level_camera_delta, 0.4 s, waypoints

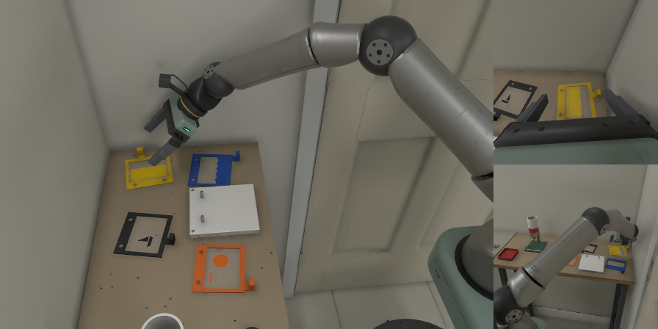R -218 687 767, -72 67 -18, -24 0 97, 110. Base. Camera 773, 0 70 71, 100 0 0

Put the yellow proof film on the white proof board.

R496508505500503500480 B500500500
